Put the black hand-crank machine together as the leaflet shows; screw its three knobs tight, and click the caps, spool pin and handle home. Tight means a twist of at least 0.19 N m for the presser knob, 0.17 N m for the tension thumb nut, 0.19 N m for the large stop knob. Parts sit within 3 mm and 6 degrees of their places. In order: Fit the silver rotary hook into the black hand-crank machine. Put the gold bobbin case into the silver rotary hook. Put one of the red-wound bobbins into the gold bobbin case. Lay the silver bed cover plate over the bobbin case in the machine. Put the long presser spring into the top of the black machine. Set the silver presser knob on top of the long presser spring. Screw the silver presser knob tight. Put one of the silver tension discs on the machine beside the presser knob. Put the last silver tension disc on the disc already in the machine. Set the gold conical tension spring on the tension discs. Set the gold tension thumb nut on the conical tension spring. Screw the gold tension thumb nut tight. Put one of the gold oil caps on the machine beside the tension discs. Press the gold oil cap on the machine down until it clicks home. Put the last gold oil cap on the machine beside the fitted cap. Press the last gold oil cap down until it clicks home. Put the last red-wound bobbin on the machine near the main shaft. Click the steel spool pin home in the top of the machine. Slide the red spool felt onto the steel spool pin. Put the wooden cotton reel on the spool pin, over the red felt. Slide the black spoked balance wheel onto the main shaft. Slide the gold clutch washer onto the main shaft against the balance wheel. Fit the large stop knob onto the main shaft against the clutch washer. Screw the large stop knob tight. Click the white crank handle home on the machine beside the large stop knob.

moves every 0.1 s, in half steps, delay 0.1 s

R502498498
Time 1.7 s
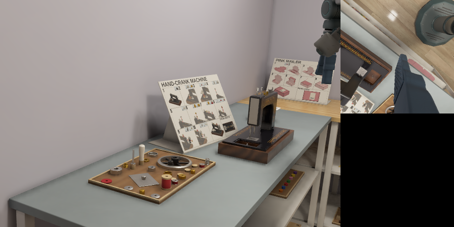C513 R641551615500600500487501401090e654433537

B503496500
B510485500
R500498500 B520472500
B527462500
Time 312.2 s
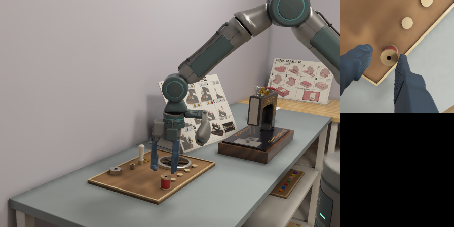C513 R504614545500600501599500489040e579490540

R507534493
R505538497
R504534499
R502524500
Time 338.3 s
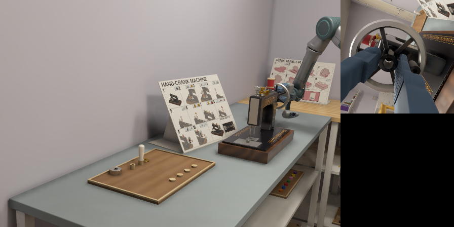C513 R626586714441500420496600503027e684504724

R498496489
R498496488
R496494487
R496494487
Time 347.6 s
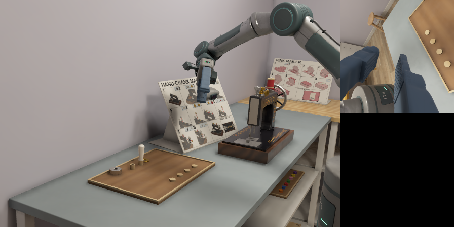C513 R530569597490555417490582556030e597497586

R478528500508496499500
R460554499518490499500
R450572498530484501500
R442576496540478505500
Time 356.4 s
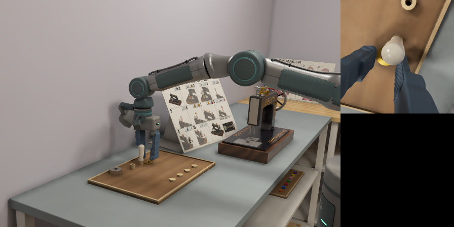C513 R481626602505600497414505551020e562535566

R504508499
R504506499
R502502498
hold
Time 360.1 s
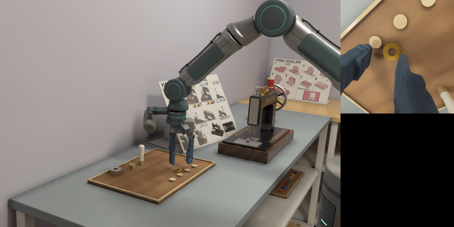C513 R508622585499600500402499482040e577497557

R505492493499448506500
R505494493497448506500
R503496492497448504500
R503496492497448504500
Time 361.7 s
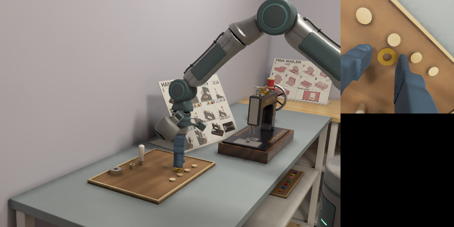C513 R511624580499599488488488401040e578496558

R502498498
hold
R500500498500500500494
R499504496
R497510495
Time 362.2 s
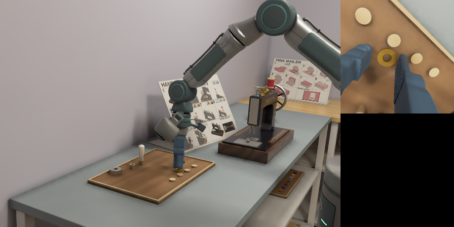C513 R511624580499599488488488402040e577497558

R497514495
R501514496
R503510496
R502506498
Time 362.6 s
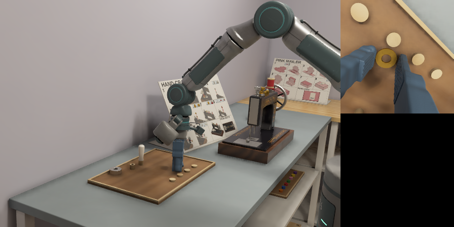C513 R511627579499599488488488402034e576499559

hold
R500504498
hold
hold
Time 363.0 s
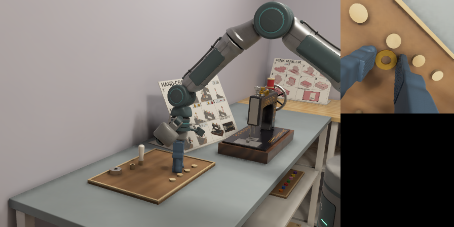C513 R511628579499599489487489401034e576499559

hold
R500504498498500502494
R500508498
R502510498
R501512496
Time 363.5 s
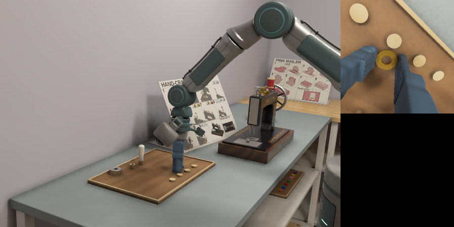C513 R511628580498599489487489401031e576499559

R503510496496500499500
R503508496486500500500
R503504496475500502500
R503502496467500505500
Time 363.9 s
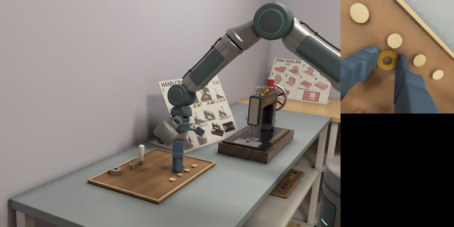C513 R511627580498598481487481403030e576500561

R503502496464500506500
R503500496465500504500
R503502496467496503500
R507504495477482502500
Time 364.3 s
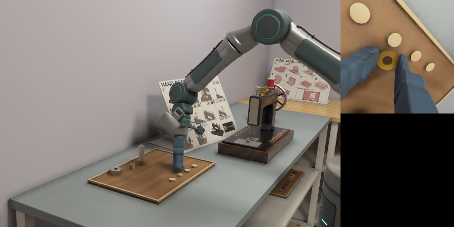C513 R511625580495591460489460409030e577505569

R513508494488468502500
R515510494494458501500
R517512495496454499500
R517512495496454499500
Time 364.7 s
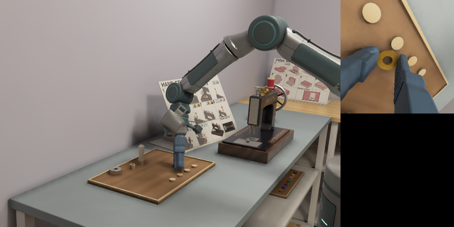C513 R513625580506590457513456411030e575509570

R517512495496456499500
R517512495496456499500
R519510497496454499500
R519510497494454497500
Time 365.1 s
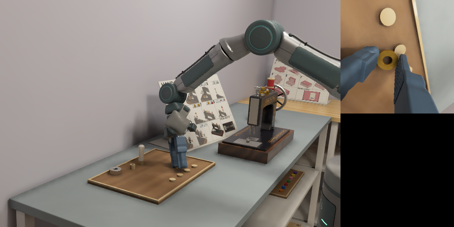C513 R516625581519590461540457419030e572512569

R518510499494456497500
R516510501496456497500
R516512501498458500500
R513510496502472502500
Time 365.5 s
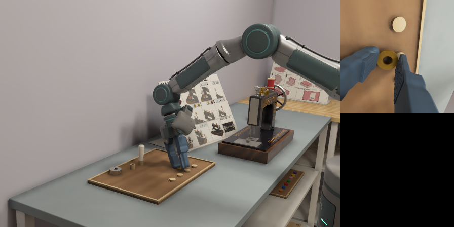C513 R518625583530590469562457434030e570515567

R509510493505488507500
R508506491507496507500
R508500491505498505506
R505498493502500502500
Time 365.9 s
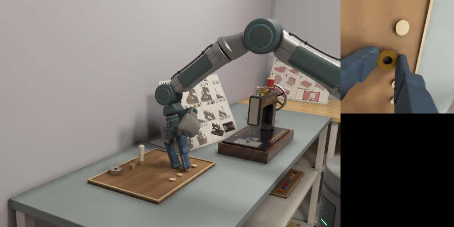C513 R519625582526593475568464436030e572510565

hold
R502498500
hold
hold
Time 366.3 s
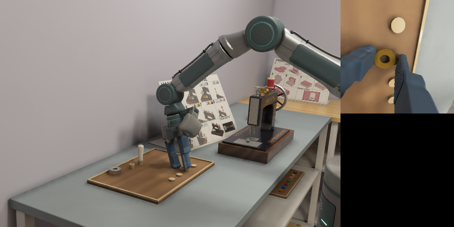C513 R519625582526593475568464436035e572509564

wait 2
R502496498504500503503
R504492499509500508500
R502488498514500514500
R503484496517500517500
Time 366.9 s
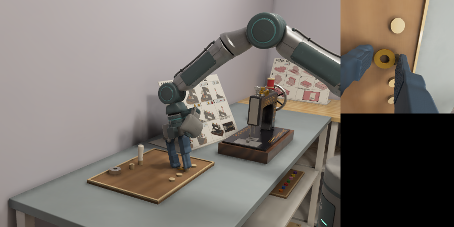C513 R519624582520596480570472434038e574504562

R503486496512500512500
R500492498505502505500
R498494500502516502500
R498488500502532502500
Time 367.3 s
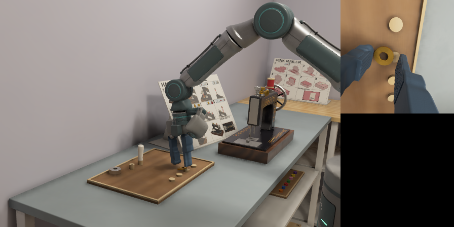C513 R519623582514598485568480430038e577499560

R498486498502544500500
R494488497502550500500
R492492497502554500500
R492494497502556502500
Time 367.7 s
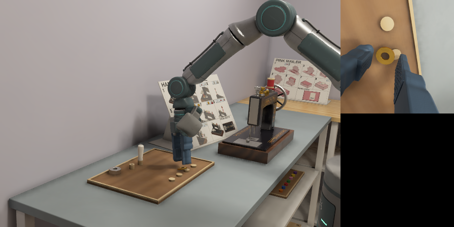C513 R518621582509598483544481412038e578497561

R494496497504556503500
R494496499504554501500
R492496497502554500500
R492496499502554500500
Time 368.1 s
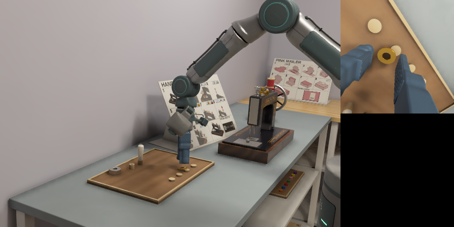C513 R516620582500599483501483401038e580495561

R494496499504554501500
R494496499504554501500
R492498497502552498500
R494500499502552498500
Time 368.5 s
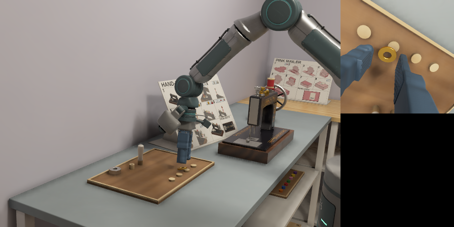C513 R514620582495599486463485408038e582493560

R492502499504550499500
R494502499504546499500
R496508497502534500500
R498512498500520500500
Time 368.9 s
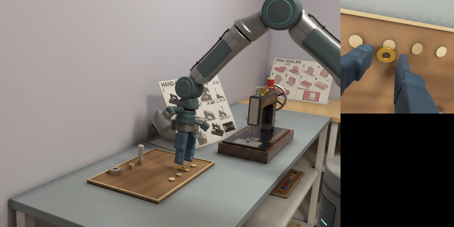C513 R513622582491599490435487425038e581493559

R500510498
hold
hold
hold
R503506496502492500500
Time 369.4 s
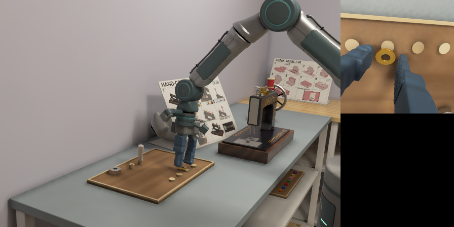C513 R512623582491599490433487427038e581493559

R503514496502484500500
R503516496
R500512498
R502506498500498500500
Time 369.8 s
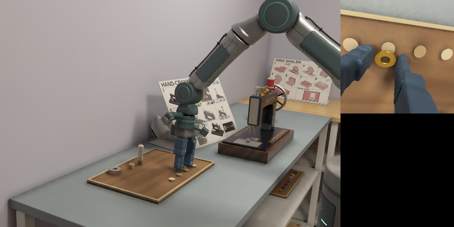C513 R512626582492599490438487422038e579495559

R502502498
R502500500
R502500500
R502500498
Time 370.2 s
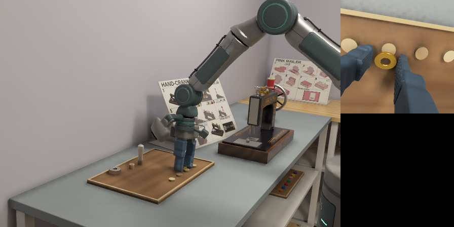C513 R513627582492599490439487422038e579496560

R502500498500500502489
hold
hold
hold
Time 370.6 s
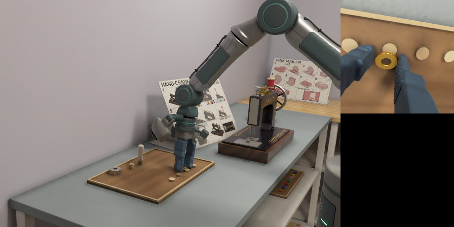C513 R513627582492599490439487422034e579496560

hold
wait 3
R501484496
R503468496500502500500
R504444499496506497500
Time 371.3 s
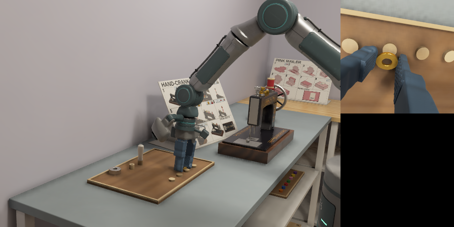C513 R512626582491599490439487422032e580494559

R510424502493510495500
R521404508486518489500
R533392512480526488500
R540392517478528488500
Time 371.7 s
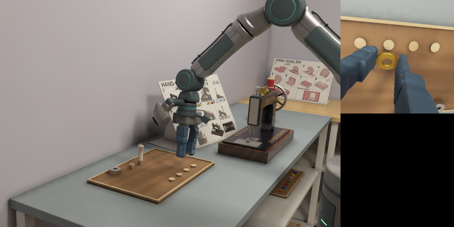C513 R515609583495599484430485430032e587487560

R540400515480526488500
R534416514483520491500
R527432511489514494500
R517452505494506497500
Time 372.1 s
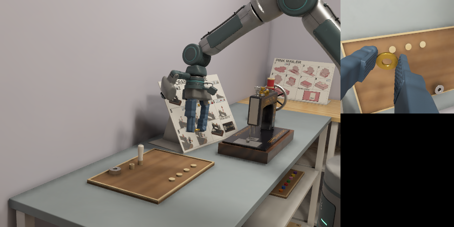C513 R523590587497596471419481445032e595481561

R512468502
R506482501
hold
R502498498
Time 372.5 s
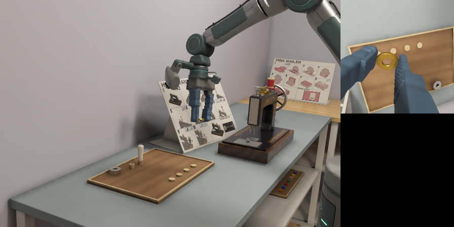C513 R525585588498595470418481447032e597479561

hold
hold
hold
B499498500
B497492500
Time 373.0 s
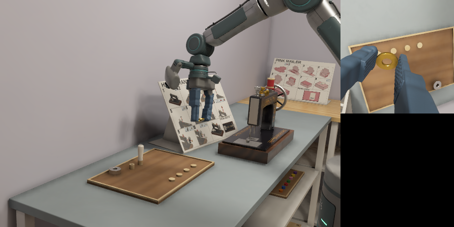C513 R525585588498595470418481447032e597479561

B495484500
B492475501
B489467501
B486459501
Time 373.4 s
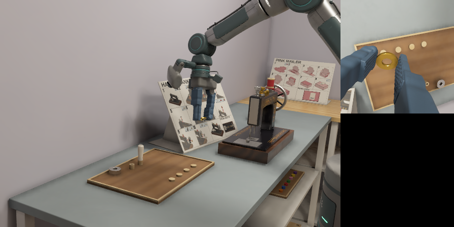C513 R528585594498595470418481446032e602479570

B484452500
B482445500
B480440501
B479436501
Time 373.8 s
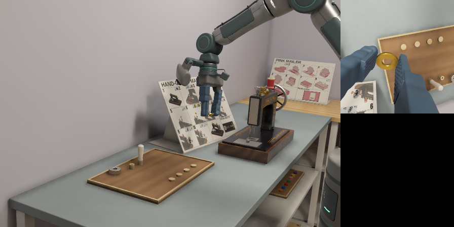C513 R538585614498595470418481446032e612479591

B478434501
B477432501
B477431501
B477432501
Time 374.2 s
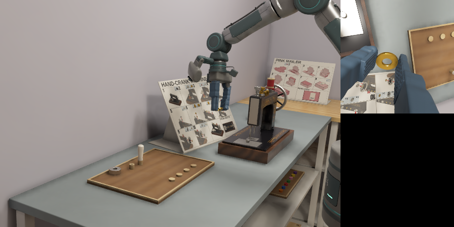C513 R550585640498595470418481446032e625479618

B478434501
B479436501
B480440501
B482445501
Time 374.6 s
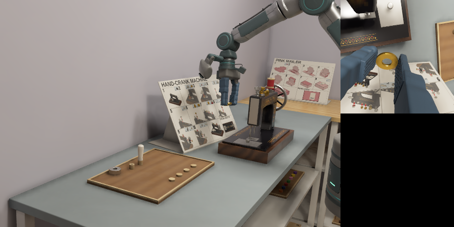C513 R563585666498595470418481446032e637479643

B484452500
B486458500
B488466500
B491474501
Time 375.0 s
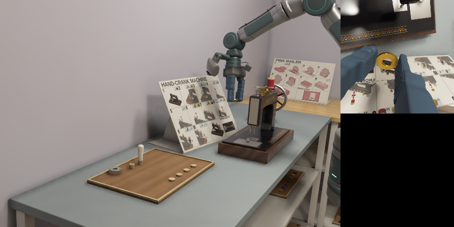C513 R571585685498595470418481446032e645479660

B494483501
B497491500
hold
hold
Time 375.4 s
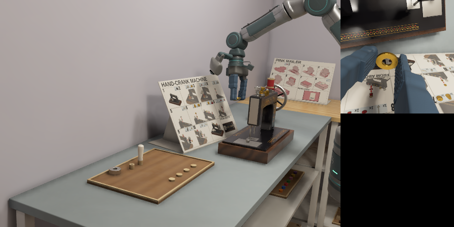C513 R574585691498595470418481446032e647479665

R515488507
R532476517
R552452531
R562434539498502500500
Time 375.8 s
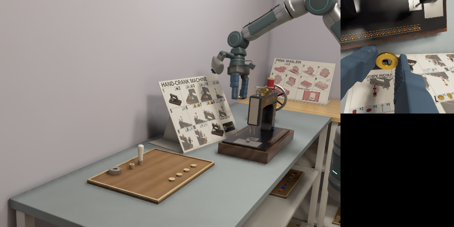C513 R578582693498595470418481446032e652476665

R570426540485514493500
R571430538471528489500
R567444537464536488500
R561458535461538489500
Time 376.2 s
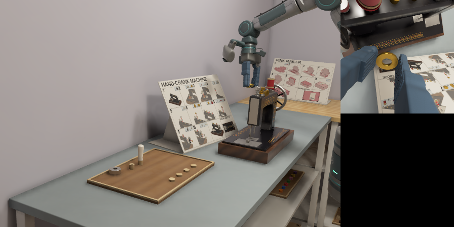C513 R592568702497591458411478460032e660474671

R558474532459538491500
R556484530459538493500
R554498529460538495500
R550506529462538498500
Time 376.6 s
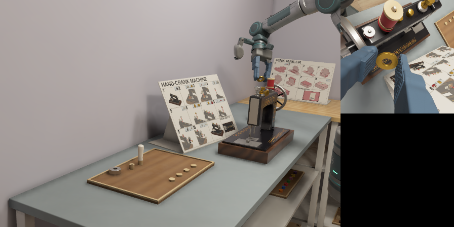C513 R603563708489578438403477489032e664477679

R546518526461538502500
R544528526461538504500
R541538523461538506500
R539546523462538508500
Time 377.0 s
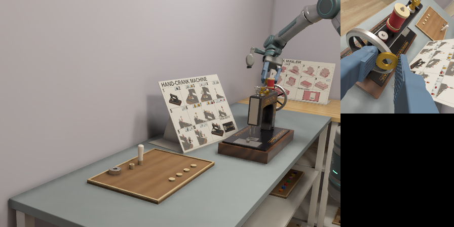C513 R613567715469558424405478523032e671482691

R535556520464538510500
R534566518468536511500
R527566511478526509500
R518556501487516504500
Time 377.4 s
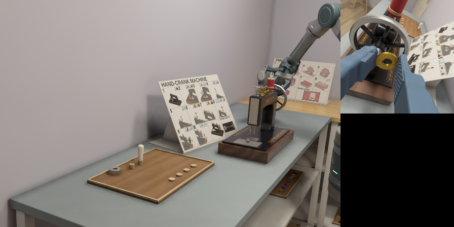C513 R621581720442531425418483555032e679495706

R506536489
R499516484
R498504488
hold
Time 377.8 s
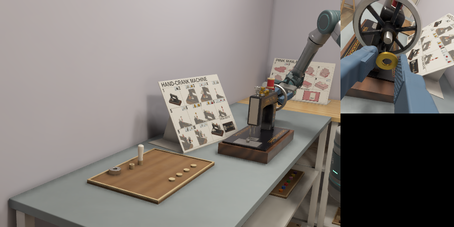C513 R621588719439528426421485559032e679497708

hold
hold
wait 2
R503494496
R503490496
